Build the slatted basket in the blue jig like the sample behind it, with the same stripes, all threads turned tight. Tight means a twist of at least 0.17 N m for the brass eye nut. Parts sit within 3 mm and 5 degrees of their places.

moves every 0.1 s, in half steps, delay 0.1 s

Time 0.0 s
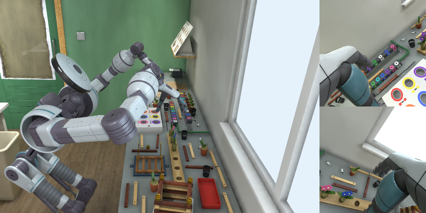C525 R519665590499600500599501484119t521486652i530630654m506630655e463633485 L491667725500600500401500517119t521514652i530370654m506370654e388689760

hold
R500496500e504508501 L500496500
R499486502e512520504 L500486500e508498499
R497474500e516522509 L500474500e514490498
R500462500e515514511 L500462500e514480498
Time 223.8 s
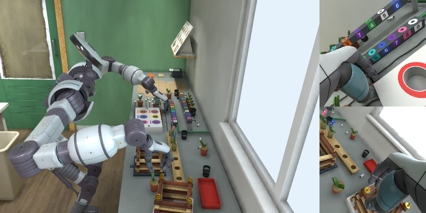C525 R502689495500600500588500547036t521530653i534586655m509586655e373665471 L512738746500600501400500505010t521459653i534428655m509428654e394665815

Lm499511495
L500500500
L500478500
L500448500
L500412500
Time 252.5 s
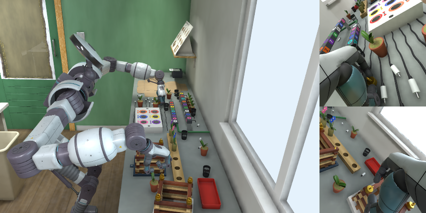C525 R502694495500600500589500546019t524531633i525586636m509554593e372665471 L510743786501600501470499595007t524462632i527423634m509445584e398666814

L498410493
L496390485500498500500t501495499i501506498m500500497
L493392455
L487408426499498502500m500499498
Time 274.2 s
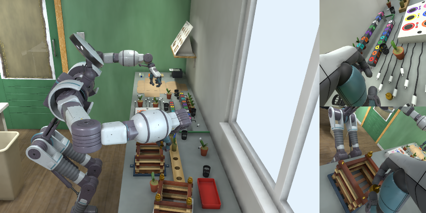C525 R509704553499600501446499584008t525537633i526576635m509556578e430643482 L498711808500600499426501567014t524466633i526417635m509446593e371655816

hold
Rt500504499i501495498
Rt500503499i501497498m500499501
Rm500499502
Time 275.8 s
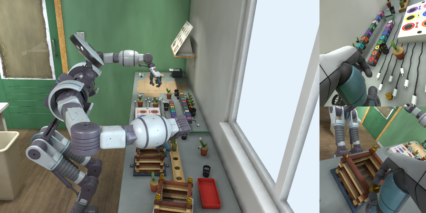C525 R509712552501600501447499585008t524537633i526576636m509555582e429646481 L498711808500600499426501567014t524466633i526417635m509446593e371656816

R500512500
R500504500
hold
hold
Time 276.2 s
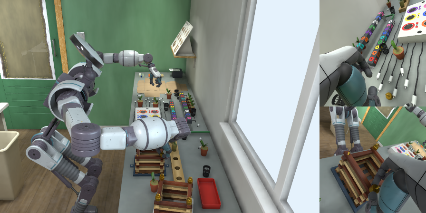C525 R509714552501600501447499585008t524537633i526576636m509555582e429647481 L498711808500600499426501567014t524466633i526417635m509446593e371656816

hold
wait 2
R500498500
hold
hold
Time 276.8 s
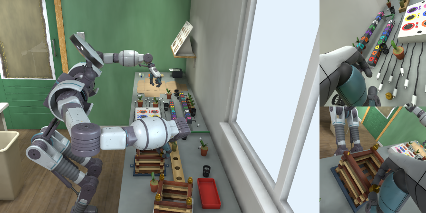C525 R509714552501600501447499585008t524537633i526576636m509555582e429647481 L498711808500600499426501567014t524466633i526417635m509446593e371656816

hold
R500504500e502496501 L500540500
R500508500500506500500e494494498 L500580500
R502506501500542500500e459506482 L500600500
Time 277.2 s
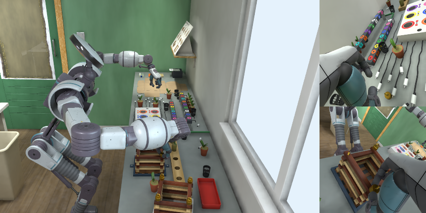C525 R509714552501600501447499585008t524537633i526576636m509555582e429647482 L498716808500600500426501567014t524466633i526417635m509446593e371656816

R503502500500582500500 L500598500
R500500497501600498500i501496498m500500501 L498594499
R498502496501602498500t501505499i501495498m500500499 L497588500
R500502497501594498500t501506499i501494497 L500564500
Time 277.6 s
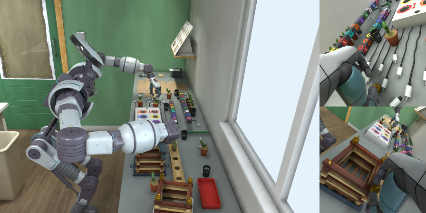C525 R509715552501600499502501600008t524536633i527576635m509555582e416650476 L498737808500600499426501567014t524466633i526417635m509446593e373657816

R501500498501586498500m500501498 L500536500
R501500498502580497500t501507498i501493497m500501498 L500516500
R498500499502576497500 L500508500502498501500
R498500499501572498500
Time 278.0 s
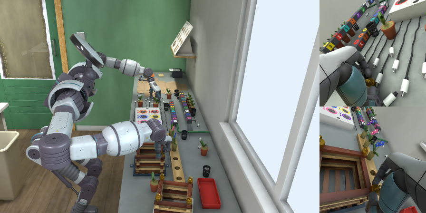C525 R509715552501600499560501580009t524537634i526576635m509556580e401656472 L498744808501600499426501567014t524466633i526418634m509446593e375658816

R500500500500562497500t502506498
R500500500500536497500 L499506502i499499501
hold
R502500501500502500500 Li499499502
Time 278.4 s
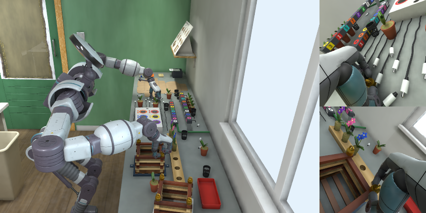C525 R509715552501600499584500554008t524537634i526576635m509556579e395658471 L498744808501600500426501567014t524466633i526418634m509446593e375658816

hold
Li499498502
R500500500t501504499i501495498 Lt500498500i500501501
Rt500501500i500499500 Lt500495500i500504501
Rt500499500i500501500 L499504502
Li500504501
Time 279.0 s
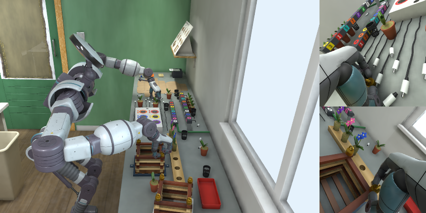C525 R509715552501600499584500554009t525537634i527576635m509556579e395658471 L498744808500600500426501567011t524464633i526420635m509446593e375658816

Rt500499500i500501500 L499504502t500502500i500500501
Rt500499500i500501500 Lt500500499i500502499m500500498
R500498500t500495501i499504500 Lt501496498i501504498m500501496
R500492500t500492501i499510499m500499505 Lt501495498
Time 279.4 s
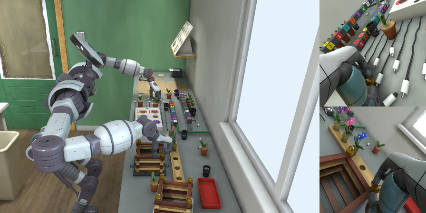C525 R509715552501600499584500554011t524535634i526578636m509556579e395658471 L498744808500600500425500567010t524464633i526422635m509446592e375658816

R502484501t500494499m500500507 Lt501494498i501505499m500500496
R502476501t500499499i499505500m500500507 Lm500500496
R500470500m500500507 Lm500500496
R500466500m500499506 Lm500500496
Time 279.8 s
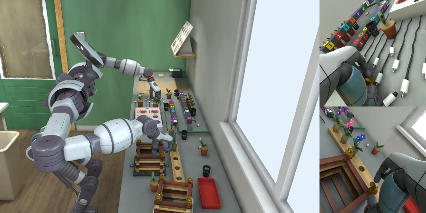C525 R509712552501600499584500554022t524528634i525587635m509556586e395658471 L498744808500600500425500567007t524462632i527423634m509446587e375658816

R500466500m500499505 L500492500m500500496
R500466500 L500466500
R500468497 L500428497i501506498m500499497
R499468492 L497388483
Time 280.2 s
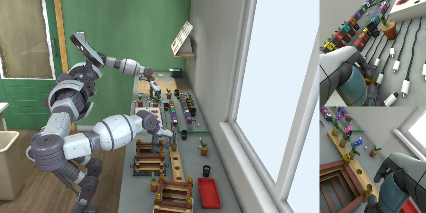C525 R509704552501600499584500554021t524530634i525587635m509554592e395657471 L498741808500600500425500567007t524462632i527423635m509446582e375658816

R496472485 L495368459
R495480476500502500500 L492382420500498500500t501494498m500499498
R497488470 L491414384e483496500
R496494468 L487450362500496500500e490504500
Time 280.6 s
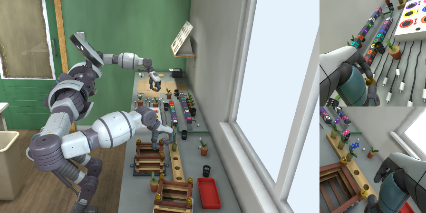C525 R509699549501600499585500553020t524530634i525587635m509554592e393657471 L497717799500600500425500566007t524462632i527423635m509445580e369655816

R498496466 L487478352
R496496468500502500500 L486492346497496500500
R496498468 L486494343497496500500
R495498466500502500500 L485492345497496500500
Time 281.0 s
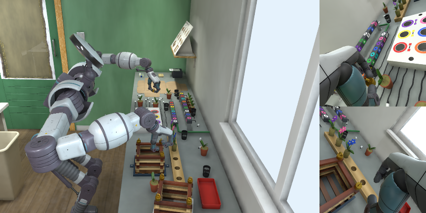C525 R508697542501600499585500553020t524530634i525587635m509554592e389658471 L495710768500600501423500564008t524462632i527423635m509445579e369655816

R496498465 L486492346497496500500
R496498468 L486494346499496502500
R496500468499502502500 L486492346500496500500
R495500466e484512501 L486492346498496499500
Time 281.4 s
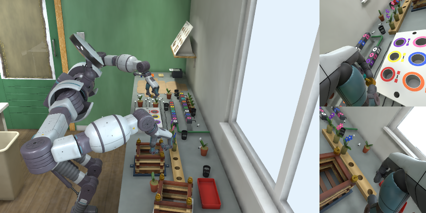C525 R507697535501600499585500552020t524530634i525587635m509554592e385660471 L492708735500600501421499561008t524462632i527423635m509445578e381657816

R495498466500502500500e484514501 L486492346498496499500e619522483
R496498468 L486492346497496500500e640518468
R496496468 L486490346497496500500e652520455
R495502466502502501500 L486494353497496500500e656524439
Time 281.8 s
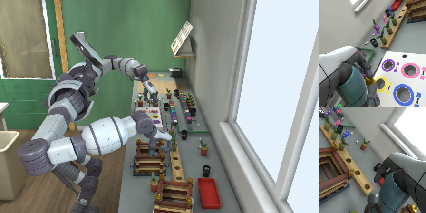C525 R506696528501600499586500551020t524530634i525587635m509554592e382662471 L490706702500600500419500559008t524462632i527423635m509445578e407662812

R496498468 L487492359498496499500e658520427
R497500470 L486492363500496500500e657516414
R497498470 L488490365500496500500e653510399
R497496470500502500500 L489492366e644506385
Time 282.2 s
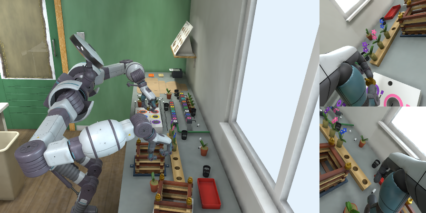C525 R505696521500600499587500550020t524530634i525587635m509554592e379664471 L488705671500600500417500556008t524462632i527423635m509445578e441667797

R494500471 L486494366498498499500e633504372
R496498472 L488492365498496499500e624500358
R495498469500502500500 L487492362500496500500e614496351
R496498468 L487492359500496500500e601492338
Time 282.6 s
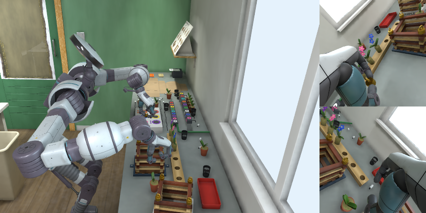C525 R505696515500600499587500549020t524530634i525587635m509554592e377665471 L486703642500600500416500554008t524462632i527423635m509445578e471667770

R495498469 L485492358e584490334
R495496469500502500500 L486490356498496499500e568488329
R496496468 L487490352498496499500e554486329
R495498466 L485492348498496499500e539486325
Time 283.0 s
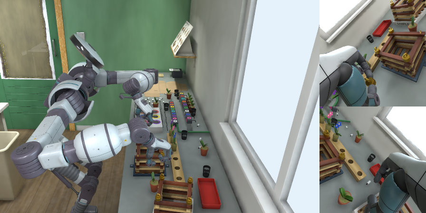C525 R504695508500600499588500548020t524530634i525587635m509554592e375666471 L483701611500600500414500551008t524462632i527423635m509445578e490665735

R495498466 L486496346498496499500e525488330
R495498466500502500500 L486502346498496499500e512492335
R496498468 L485508351498496499500e501464350
R497498470e490490500 L485512358498496499500e490414364
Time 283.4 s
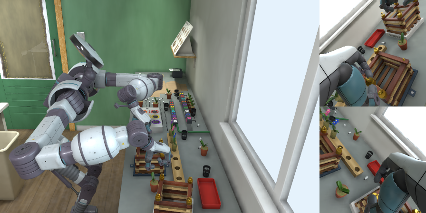C525 R503695501500600500588500547020t524530634i525587635m509554592e373667471 L481701578500600500412500548008t524462632i527423635m509445578e497662698

R495498476500502500500 L489510386e485422395
R496498482 L494508416497498498500e485468422
R499498492 L499504457e493496462
hold
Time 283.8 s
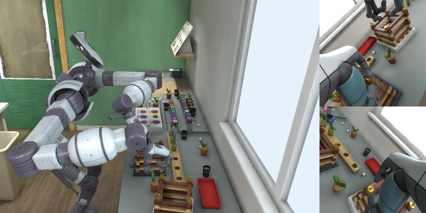C525 R502694495500600500589500546020t524530634i525587635m509554592e372665471 L478703552501600501411500546008t524462632i527423635m509445578e494650673

L505498504
Lt502494499
hold
hold
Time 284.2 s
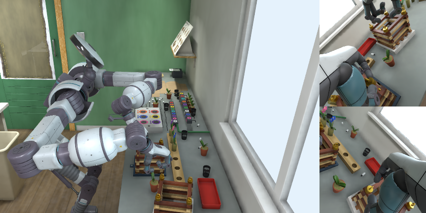C525 R502694495500600500589500546020t524530634i525587635m509554592e372666471 L479703551501600500411501546008t524462633i527423635m509445578e494650672

hold
Lt500497499i500504498
R500500500 Lt500498499i500502499m500500501
Lm500500502
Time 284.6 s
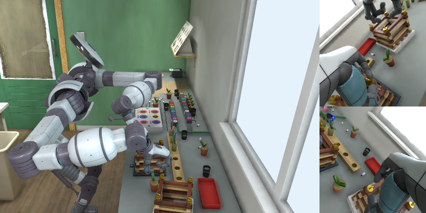C525 R502694495500600500589500546020t524530634i525587635m509554592e372666471 L479703551501600499411501546008t525462633i527423635m509445578e494650672

Lm500500503
hold
L499508502
L499522502503500500500
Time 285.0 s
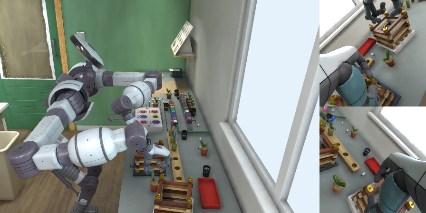C525 R502694495500600500589500546020t524530634i525587635m509554592e372666471 L479703551501600499411501546008t525463633i526423635m509445581e494650672

L499534502504500498500
L497538500
L497534500
R500500500 L500526500
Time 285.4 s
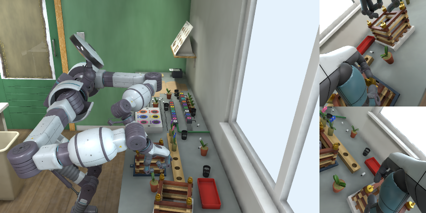C525 R502694495500600500589500546020t524530634i525587635m509554592e372666471 L479710551502600501411501546009t525463633i526423635m509445582e494653671

L502518501
Li500503499m500501501
hold
hold
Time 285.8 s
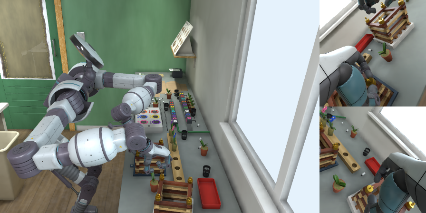C525 R502694495500600500589500546020t524530634i525587635m509554592e372666471 L479714551502600501411501546008t525463633i526423635m509445582e494655671

L500502500
L500506500500506500500e501496506
L501506498500544500500e508498540
L501502498500582500500
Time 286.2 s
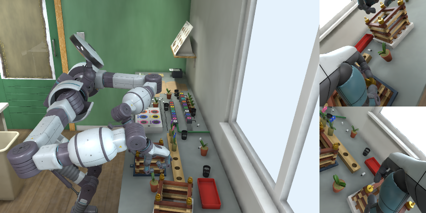C525 R502694495500600500589500546020t524530634i525587635m509554592e372665471 L479714551502600501412501548008t525463633i526423635m509446582e494655672

L502500501499592502500e512512575
L502500501498586503500i501504498m500499499e508496563
L502500501498580503500t499496499i501505498m500499498e505488548
L501500498499576502500t499495499m500499498
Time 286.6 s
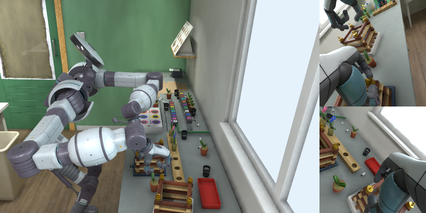C525 R502694495500600500589500546020t524530634i525587635m509554592e372665471 L479715551502600501455500589008t526463633i526423635m509445582e496655685

L503500500499570502500t499494498i501506497m500500498
L503500500498568503500m500500498
L503500500498570503500e500532490
L503498500499570502500
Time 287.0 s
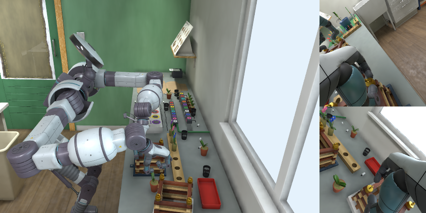C525 R502694495500600500589500546020t524530634i525587635m509554592e372665471 L478715551502600500507500600008t525462633i526423635m509445580e497658689

L501498498500560503500e496536475
L500498500500536503500
L500498500
hold
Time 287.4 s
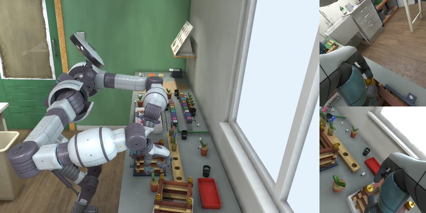C525 R502694495500600500589500546020t524530634i525587635m509554592e372665471 L479715551501600499546500589008t525462633i526423635m509444579e496664685

hold
Lt500497499i501504498
Lt500499500i500501500
Lt500501500i500499500
hold
Lt500501500i500499500
L500494500t500501500i500499500
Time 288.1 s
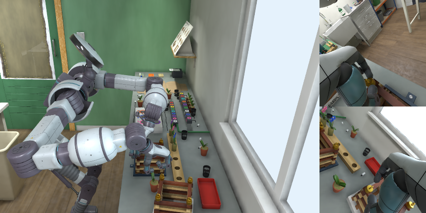C525 R502694495500600500589500546020t524530634i525587635m509554592e372665471 L479715551501600499546500589010t525463634i526422635m509444579e496664684

L500468500t500504501i499496500
L500438500t500509501i499492500m500501505
L500422500t500507501m500502509e501440496
L500428500t500503499m500502509e499418502
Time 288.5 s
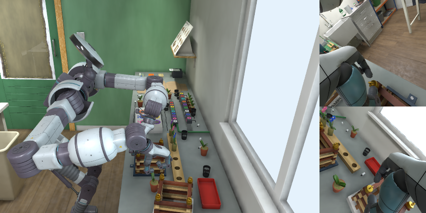C525 R502694495500600500589500546020t524530634i525587635m509554592e372665471 L479708551501600499546500589016t525467634i526417635m509445580e496661684

L500454500m500500508e498438503
Lm500499505e498476499
hold
Lm500499502
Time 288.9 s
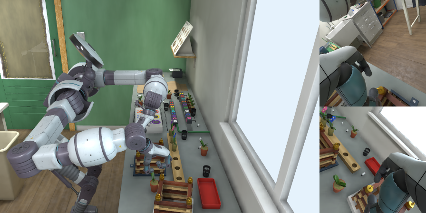C525 R502694495500600500589500546020t524530634i525587635m509554592e372665471 L478697551501600499546500589020t525470633i525413635m509446591e496649684

L500500500m500500501
hold
R498494499e496486499 L500494500e501522496
R503468500501500496500e491456499 L500484500e499552492
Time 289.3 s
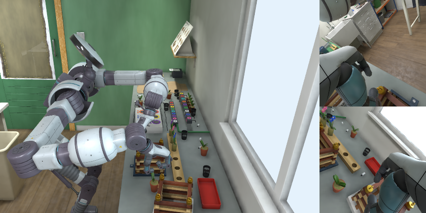C525 R502694495500600500589500546020t524530634i525587635m509554592e372665471 L479698551501600499546500589021t525470633i525413635m509446593e496649684

R507442500500500493500e488432499 L500468500e495560486
R506430502499500494500e491420499 L502452501500500497500e490548483
R500438500e493418500 L502444501e488534479
R497454500e494430501 L500452500e487514483
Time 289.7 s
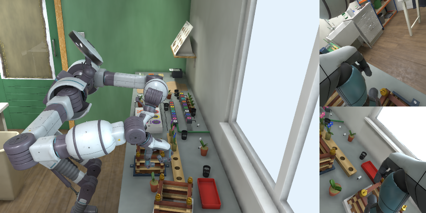C525 R503684495503600500589497546020t524530634i525587635m509554592e370653471 L479691551501600499546500589020t525470633i525413635m509446593e495660682

R497470500500500503500e496436499 L498460499e486502485
R496478499501500506500e497434500 L501458498e486494485
R497476498e497436500 L501456498e486492485
R498470499e497440500 L500462500e485494487
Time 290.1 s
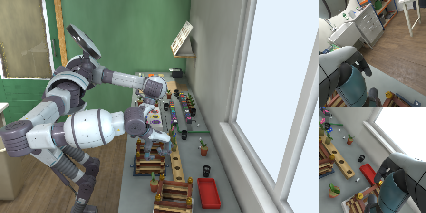C525 R503676495502600500589499546020t524530634i525587635m509554592e369639471 L479681551502600499546500589020t525470633i525413635m509446593e492661678

R499462502e497438500 L499462502e483496485
R500466500e499436502 L500466500e480502483
R500482500499500502500e499438502 L500480500e478510486
R500498500e500458500 L502496501502498501500e484518488
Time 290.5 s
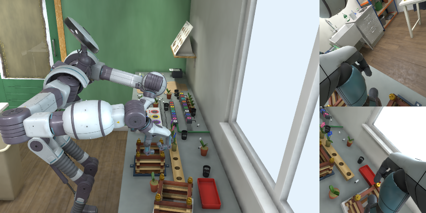C525 R502669495501600500589499546020t524530634i525587635m509554592e369625471 L479672551502600499546500589020t525470633i525413635m509446593e489661675

Re502482501
hold
hold
L498498499
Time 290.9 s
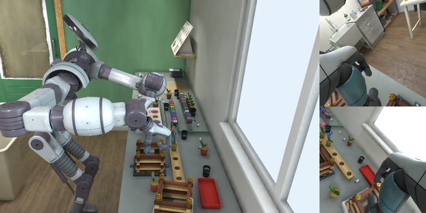C525 R502669495500600499589500546020t524530634i525587635m509554592e369620471 L479672551501600500546500589020t525470633i525413635m509446593e486663674

hold
B499497500
B498494500
B497490500
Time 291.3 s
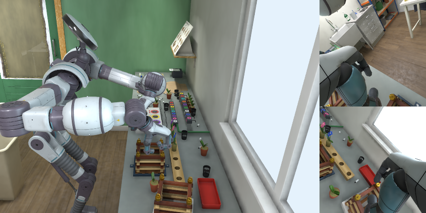C525 R502669495500600499589500546020t524530634i525587635m509554592e368620471 L479672551501600500546500589020t525470633i525413635m509446593e486663673

B496485500
B494481500
B493478500
B492475500
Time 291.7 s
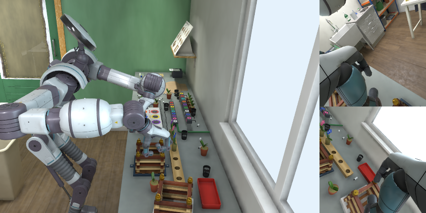C525 R501669489500600499589500546020t524530634i525587635m509554592e367620465 L477672545501600500546500589020t525470633i525413635m509446593e485663667

B491472500
B491469500
B490467500
B489465500
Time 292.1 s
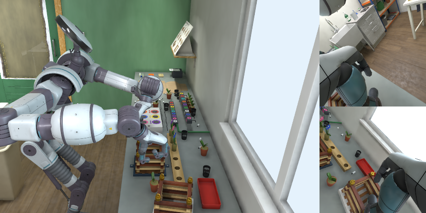C525 R497668477500600499589500546020t524530634i525587635m509554592e364620453 L474672533501600500546500589020t525470633i525413635m509446593e482663656

B489463501
B489462501
B488462500
B488461500
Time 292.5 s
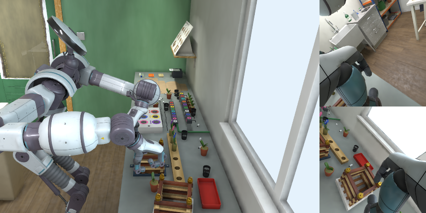C525 R493669461500600499589500546020t524530634i525587635m509554592e360620437 L470672517501600500545500589020t525470633i525413635m509446593e477663640

B488461500
B488462500
B488463500
B489464500
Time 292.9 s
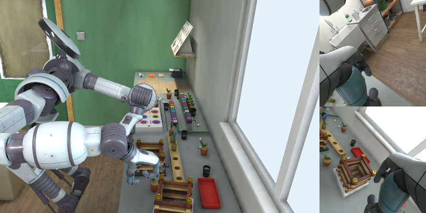C525 R489669444500600500589500546020t524530634i525587635m509554592e355620421 L465672500501600500546499589020t525470633i525413635m509446593e473663623

B490465500
B490468500
B491470500
B492473500
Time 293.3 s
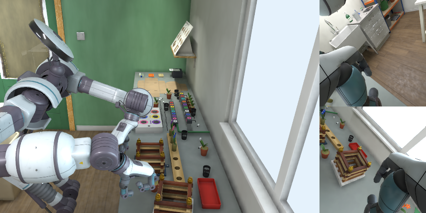C525 R485669429500600500589500546020t524530634i525587635m509554592e351620406 L461672485501600500545499589020t525470633i525413635m509446593e469663608

B493476500
B494480500
B495484500
B496487501
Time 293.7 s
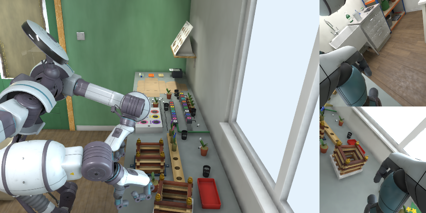C525 R482669418500600500589500546020t524530634i525587635m509554592e348620395 L458672474501600500545499589020t525470633i525413635m509446593e466663597

B497491501
B498495500
hold
hold
